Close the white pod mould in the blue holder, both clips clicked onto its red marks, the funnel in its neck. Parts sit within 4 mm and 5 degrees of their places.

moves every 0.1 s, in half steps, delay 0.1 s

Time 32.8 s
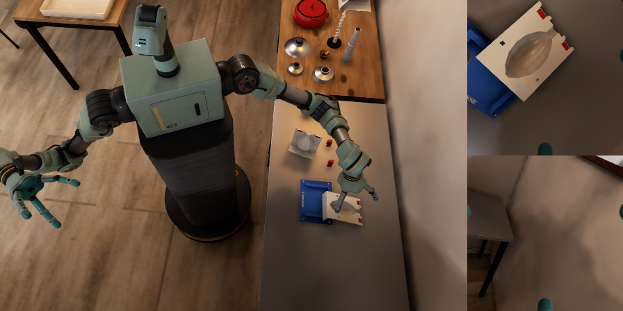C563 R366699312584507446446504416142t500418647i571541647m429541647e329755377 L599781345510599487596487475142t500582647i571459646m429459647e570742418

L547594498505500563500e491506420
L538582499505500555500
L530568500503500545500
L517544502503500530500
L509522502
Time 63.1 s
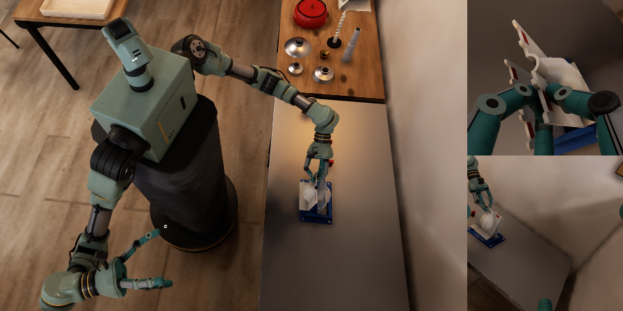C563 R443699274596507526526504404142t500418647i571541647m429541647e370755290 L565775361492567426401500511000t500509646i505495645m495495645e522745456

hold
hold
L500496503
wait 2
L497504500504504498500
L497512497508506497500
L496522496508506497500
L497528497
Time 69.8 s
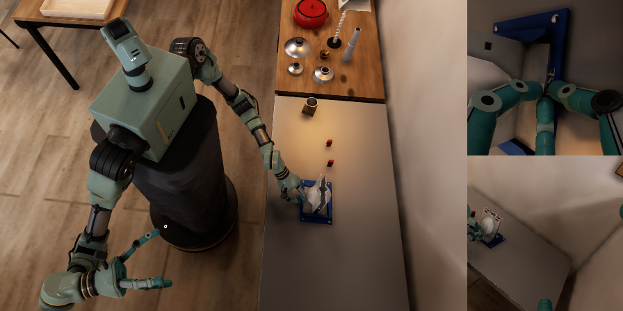C563 R442699274596507527526504404142t500418647i571541647m429541647e370755290 L558816355555569453418535455008t500514647i510494646m491495646e497768446

hold
L545502494t500493498m500499500
L542504495500496494500t500490498m501500500
L541504493t500489497
Lt500487497
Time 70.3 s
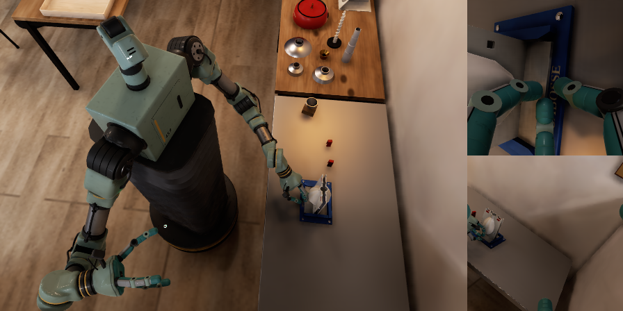C563 R442699275596507526526504404142t500418647i571541647m429541647e370755290 L559815356553570453417534456012t500519648i510494646m490494647e499767446

Lt500486496
L528504495t500485496
L514504496t500484495e488508492
L501504499t500483494
L493502499t500483494
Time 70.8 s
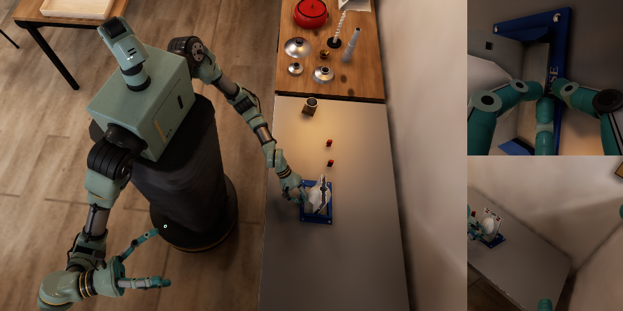C563 R443699274596507526526504404142t500418647i571541647m429541647e370755290 L558816355554570453417534456008t500513648i510494646m491494647e498767446

L492498503t500485494
L492492506
L501492508t500491495m499501500
L503494503t500504501m499501500
L513496501t500508502
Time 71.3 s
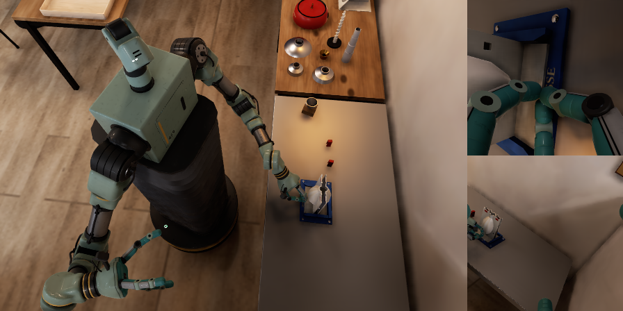C563 R444699274596507527526504404142t500418647i571541647m429541647e370755290 L557816355556568454419536454003t500504644i510493646m490493647e495769447

L520498499
L524500497t500505501
L527500500t500502501
L527500500
L524498500
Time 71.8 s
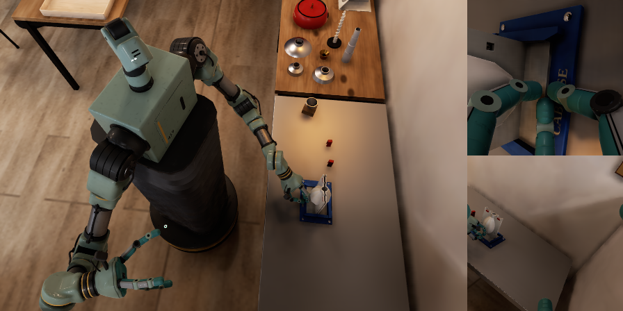C563 R443699274596507526526504404142t500418647i571541647m429541647e370755290 L562816355557568454419536454006t500511647i510494646m491495646e498767445

L518498500
L510498501
hold
Li501498501m498497501
hold
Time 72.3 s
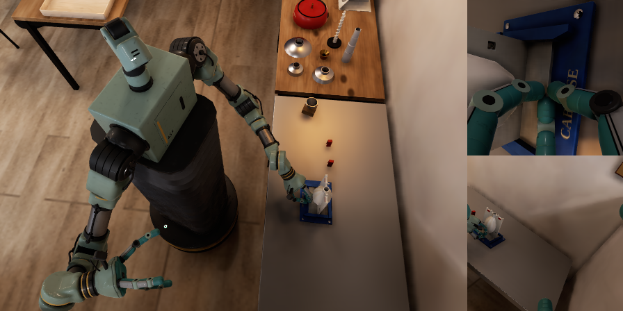C563 R443699274596507526526504404142t500418647i571541647m429541647e370755290 L564816354557568454419536454004t500511647i509496646m492496645e499767444

Li501497502m498497502
L496490507m497496502
L483474519e497500524
L471458536504502498500t500507500i509492501m490492502e499498544
L464448553511508496500t500516500i518488500m485491500
L469446569524518491500t500516500i515492500m487493500
L481452585537528488500
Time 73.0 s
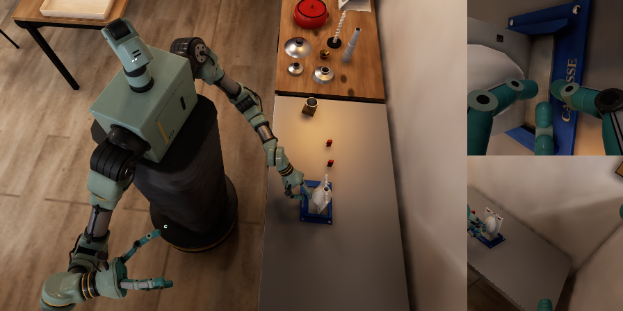C563 R443699274596507527526504404142t500418647i571541647m429541647e370755290 L560810360557569455419539457030t500522647i520487647m481488647e499766453

L492458597550536483500i503500500m496499500
L501462605557540481500
L505464606560542481500e550436573
L512466607561544482500
L518472607561544482500
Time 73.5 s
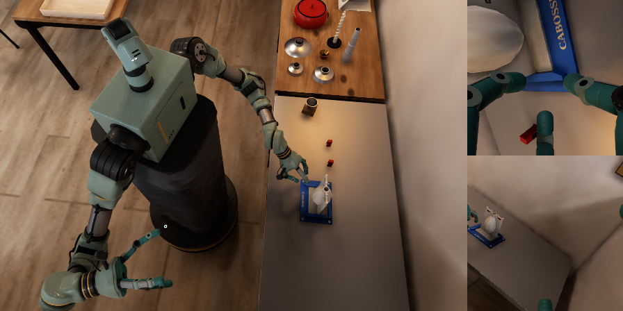C563 R443699274596507526526504404142t500418647i571541647m429541647e370755290 L559802379556576466418558494042t500529647i525486647m475485647e507756468

L528478605561544482500
L538486603561542482500
L550490600560542481500
L559498600560542481500
L567504599560544481500
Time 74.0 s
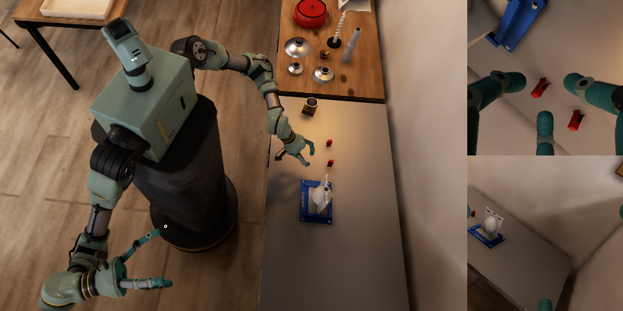C563 R443699274596507526526504404142t500418647i571541647m429541647e370755290 L566799400558579482432560543042t500529647i525486647m475485647e514744479

L574508597560542481500
L574510595558542482500e520454523
L571508586553538483500e518460519
L560506574544532486500
L543504554533524489500
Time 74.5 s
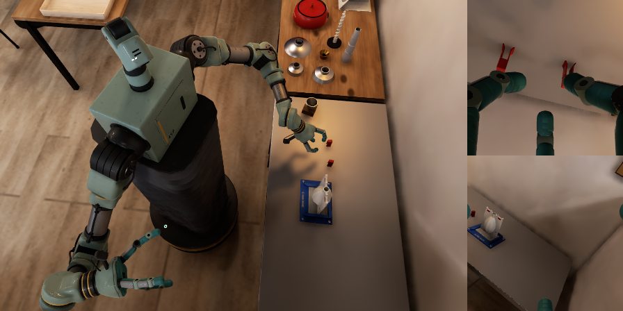C563 R443699274596507526526504404142t500418647i571541647m429541647e370755290 L582801420566575496459540582042t500529647i525486647m475486647e517735484

L525502532
hold
hold
L499498501501500499500
hold
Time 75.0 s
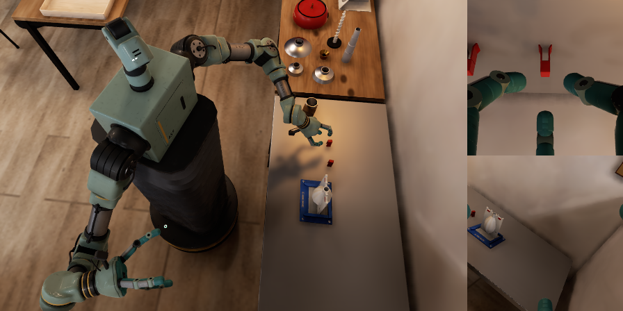C563 R443699274596507526526504404142t500418647i571541647m429541647e370755290 L585802424568574498465534587042t500529647i525486647m475486647e518734485

hold
L510512501
L524524500
L537538501
L541540499
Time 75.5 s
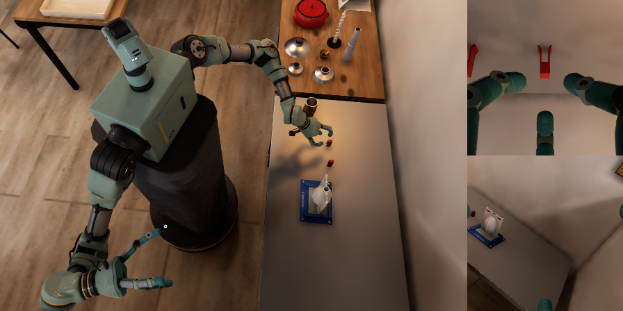C563 R443699274596507526526504404142t500418647i571541647m429541647e370755290 L588805424568573499466534588042t500529647i525486647m475486647e518735483

L540540500
L535536499
L524526500
hold
hold
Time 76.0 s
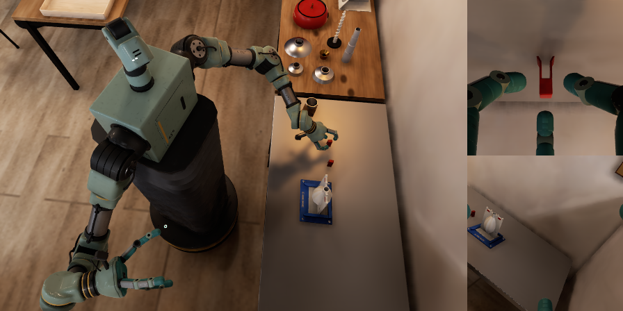C563 R443699274596507526526504404142t500418647i571541647m429541647e370755290 L595812423568573499465534588042t500529647i525486647m475486647e519738477

hold
hold
L500498503499502499500t500494500i494503500m505503500
L502498504
L503498505t500494500i494503500m505503500
Lt500494500i494503500m505503500
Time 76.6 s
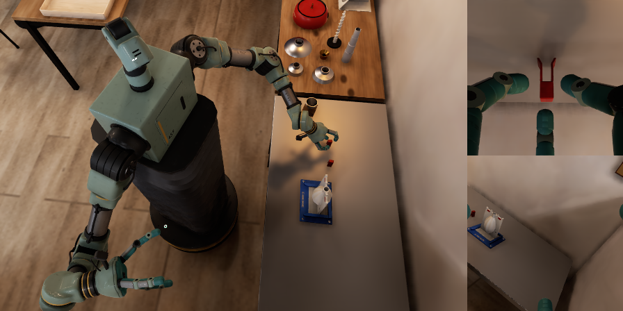C563 R443699274596507526526504404142t500418647i571541647m429541647e370755290 L596812424568573498466535588031t500523647i520488647m479488647e519738477

Lt500494500i494503500m505503500
Lt500494500i494503500m505503500
Lt500494499i494504499m505503499
Lt500494499i494504499m505503499
Lt500497500i497502499m505503500
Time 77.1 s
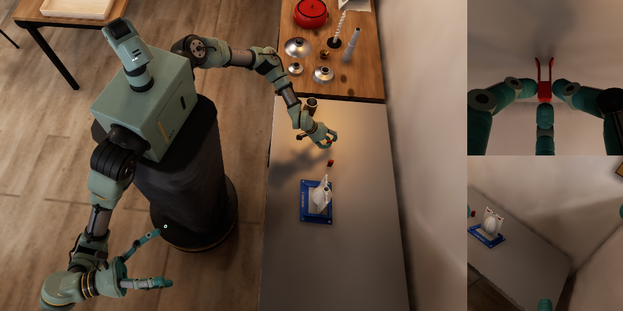C563 R443699274596507526526504404142t500418647i571541647m429541647e370755290 L596812424568573497467535588016t500515647i513492647m485492647e519738477

Lt500499499m501501499
Lt500489494i484510490m514508491
Lt500478487i472517479m526515480
Lt500472481i466521469m532518473
Lm528516477
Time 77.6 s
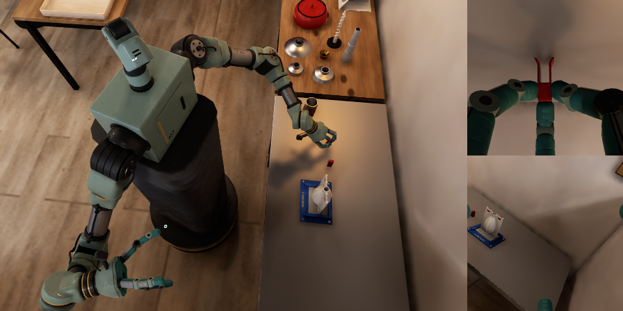C563 R443699274596507526526504404142t500418647i571541647m429541647e370755290 L596812424569573498467535588008t500513646i510493646m491495644e519738477

L497498500m527515478
L497494500t500474483i468522470
L497472500
L497446497500502500500
L495420485499512499500
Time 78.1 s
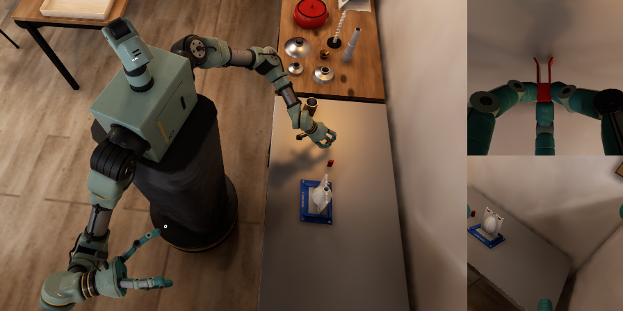C563 R443699274596507526526504404142t500418647i571541647m429541647e370755290 L596809423568573497467534588007t500512645i510492646m491495644e519737478

L489410467499522499500
L484406449497534497500i469523470e514452526
L480406435496542496500e517448523
L477406426496548496500
L477404424496550496500
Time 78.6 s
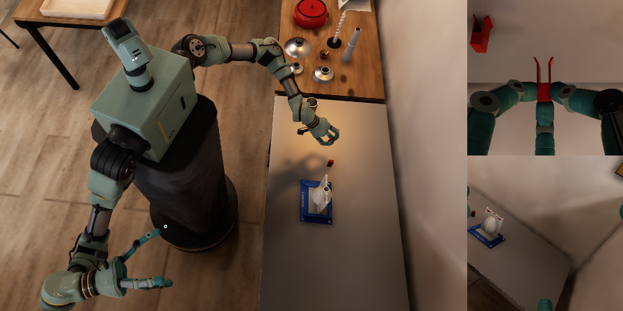C563 R443699274596507526526504404142t500418647i571541647m429541647e370755290 L593793415568572484484536592007t500512645i510492646m491495644e522727484

L475404422496552496500i469524469m526515479
L478404422496552496500
L478406422496552496500
L478408422496552496500
L478418422494552498500
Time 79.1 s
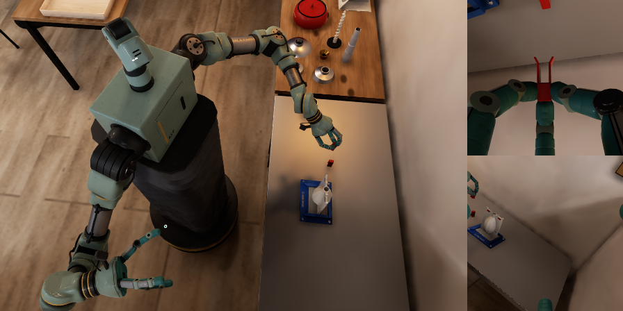C563 R443699274596507526526504404142t500418647i571541647m429541647e370755290 L588773397558569457521539590007t500512645i510493646m491495644e526717485

L478428422494552498500
L478442422496550496500t501474482i469525469m525514480
L478454422496550496500
L478472422496552496500
L481486422496552496500
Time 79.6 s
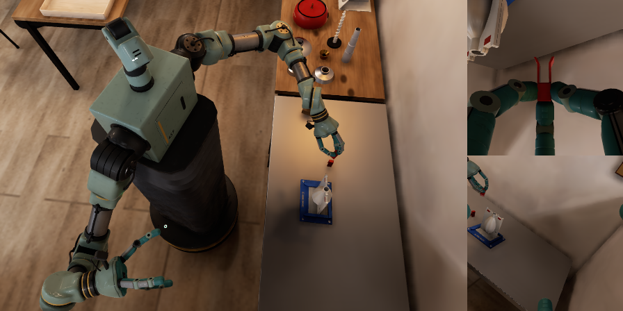C563 R443699274596507526526504404142t500418647i571541647m429541647e370755290 L584762382543566439548540578007t500512645i510493646m492495644e531710481

L479498421496552496500
L481504422494550495500t501473482i469526468m524514482
L479508421494550495500
L479508421494550495500
L478510419496552496500
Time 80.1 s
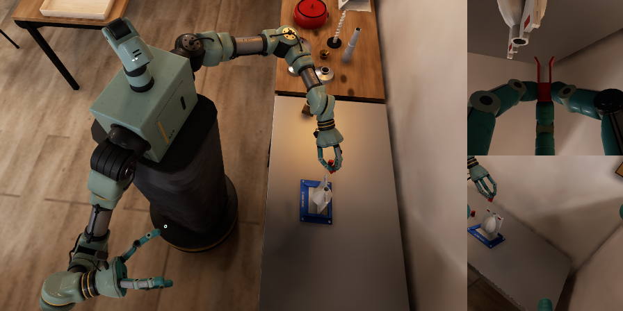C563 R443699274596507526526504404142t500418647i571541647m429541647e370755290 L580763365521563425573541555007t500512645i510493646m492495644e535711469

L479510421496552496500
L480510423496550496500
L480510429494546495500t501473482i469526467m523513483
L484516446496536496500
L488522463497524497500
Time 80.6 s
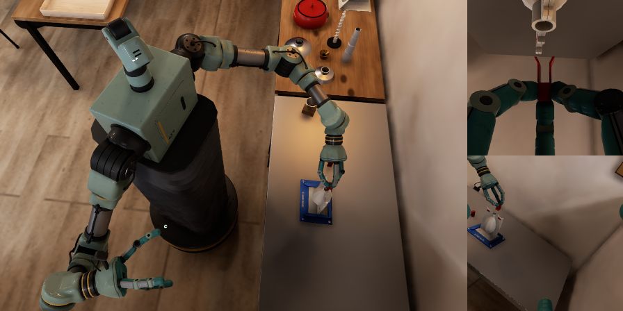C563 R443699274596507526526504404142t500418647i571541647m429541647e370755290 L576765350496561421588540527007t500512645i511493646m492495644e537719451

L492520482499512499500
hold
hold
Lt501473482i469527467m522512484
hold
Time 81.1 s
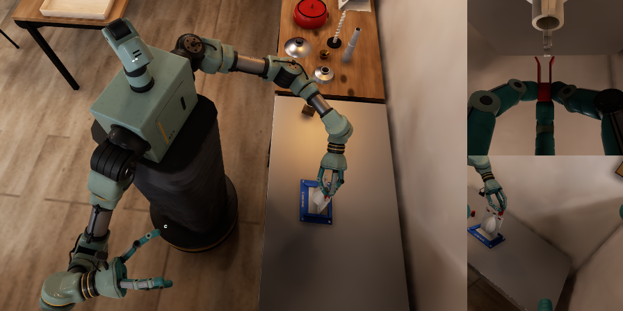C563 R443699274596507526526504404142t500418647i571541647m429541647e370755290 L574768346490560421590540519007t500512645i511493646m492495644e536722447

hold
L500500500496502502500
L503502500493506502500
L503502500492508503500t501473482i470527468m521512485
L504504498492508503500
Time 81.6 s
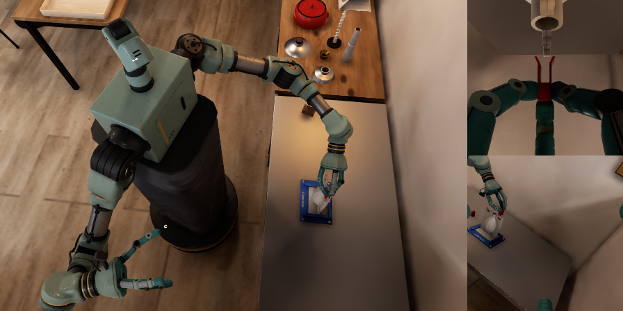C563 R443699274596507526526504404142t500418647i571541647m429541647e370755290 L575769346489559420590541517007t500512645i511493646m492495644e536723446

L501508499493506502500t501473482
L501518499496506502500t501473482m520511486
L500526500t501473481i470527467e494512473
L499532501t501473481e494512473
L499536504t501473481e493514478
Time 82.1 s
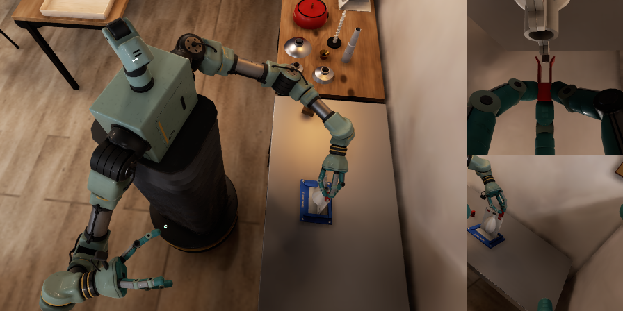C563 R443699274596507526526504404142t500418647i571541647m429541647e370755290 L575773345484556418590543512007t500512645i511493646m492495644e535726441

L497536503t501473482m520511487e492518479
L497534503t501473482m519511487e492518479
L497528503t501473481
L499524501t501473481
L499522504t501473482i470528467
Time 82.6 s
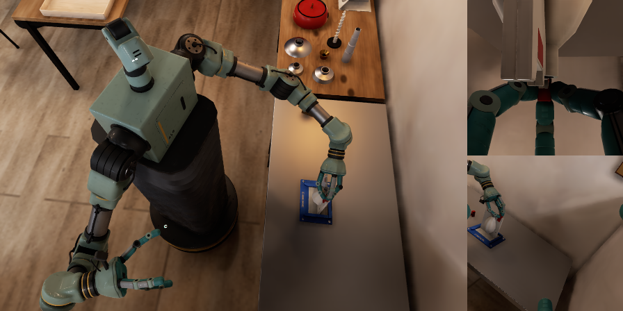C563 R443699274596507526526504404142t500418647i571541647m429541647e370755290 L575779345484555418590543511007t500512645i510493646m491495644e533729439

L499522504t501473482
Lt501474482
L500512503t501474482
L497504503t501474482
Lt500475483i468520471m529517474
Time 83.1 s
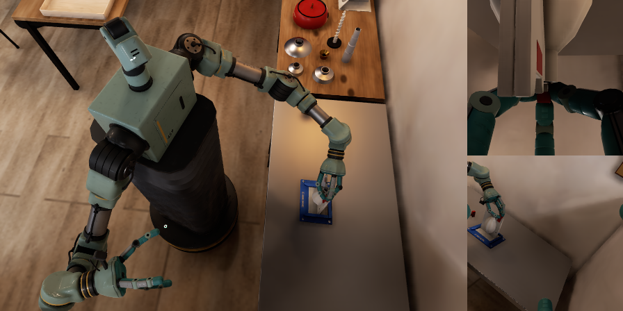C563 R443699274596507526526504404142t500418647i571541647m429541647e370755290 L575779345484555418590542511007t500512645i510493646m491494644e533729438

L497504503
hold
hold
L497496503500500500500
Lt500475484i468522471m528517476
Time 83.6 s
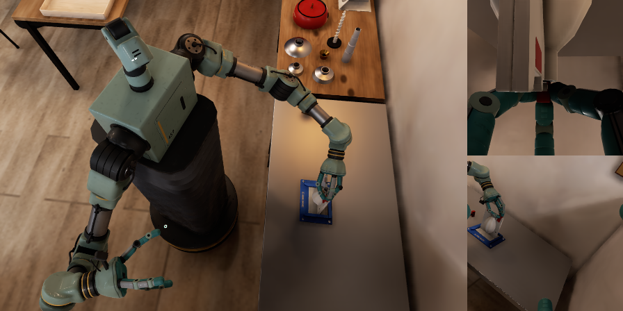C563 R443699274596507526526504404142t500418647i571541647m429541647e370755290 L575779345484555418590542511007t500511645i510492646m492494644e533729438

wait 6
Lt500476484i469521472m526516477
Lt500488493i484511489m514508491
Lt500501500i500500501m500500501
Lt500502500i501499500m499499500
Lt500502500i502499500m498499500
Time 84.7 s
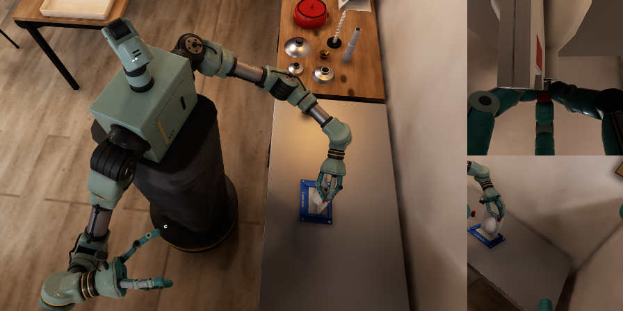C563 R443699274596507526526504404142t500418647i571541647m429541647e370755290 L575779345484555418590542511011t500514646i512491647m490494645e533729439

Lt500503500i502499499m497498499
Lt500509500i509496499m491495500
Lt500513501i514494500m485492502
Li511496500
Lm493496502
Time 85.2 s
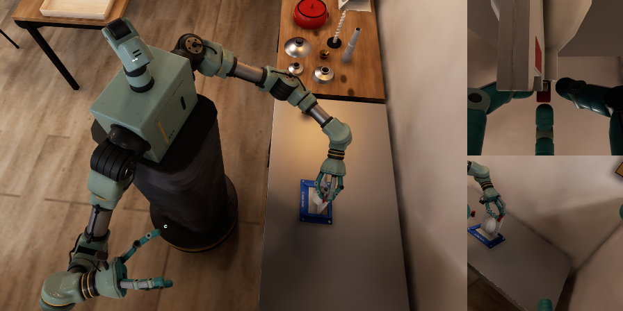C563 R443699274596507526526504404142t500418647i571541647m429541647e370755290 L575779345484555418590543511034t500525646i522486646m480488645e533729439

hold
L500490516
L505480534
L509466553
L511454566500498500500
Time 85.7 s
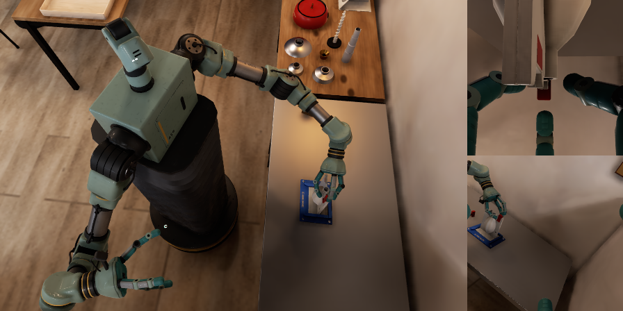C563 R443699274596507527526504404142t500418647i571541647m429541647e370755290 L576777348484555418590543512041t500528646i525486646m475485647e534728443

L512438572501490501500
L509424572503476503500
L507416573507460504500e502436622
L505416576509446505500e497416631
L504444581510436506500e493416617
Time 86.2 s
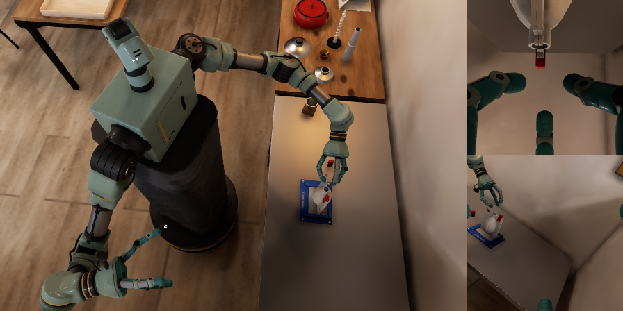C563 R443699274596507527526504404142t500418647i571541647m429541647e370755290 L579765361495558418587543525041t500528646i525486646m475485647e534718464

L502484582510434506500e488422599
L501528578509436505500
L502556571509442505500e482484551
L500572564506444505500e473536537
L501584565509442505500e464572529
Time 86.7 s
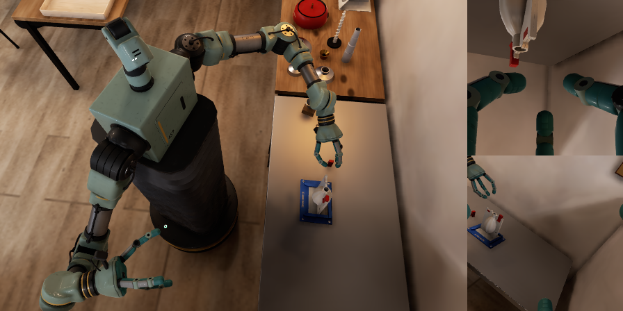C563 R443699274596507527526504404142t500418647i571541647m429541647e370755290 L581766376527564428566542562042t500528646i525486646m475485647e531710479

L504594571509438505500
L509600577510434504500
L511602579510432504500
L510600576510432504500
L509596572510434504500
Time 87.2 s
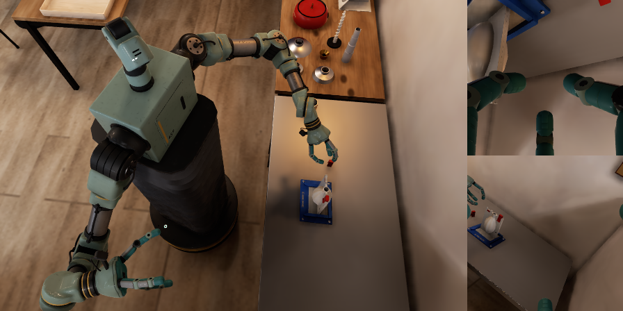C563 R443699274596507527526504404142t500418647i571541647m429541647e370755290 L582786391550570449533539586042t500528646i525486646m475485647e523727482

L507584562509444502500
L505568552507454501500
L502542534504470501500
L500522518
L499506507
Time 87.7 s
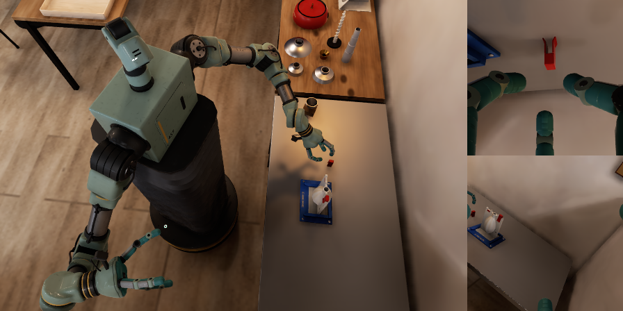C563 R443699274596507526526504404142t500418647i571541647m429541647e370755290 L584801402563573472501535594042t500528646i525486646m475485647e518737479

hold
hold
hold
L510510495
L521524489501500499500
L533538484
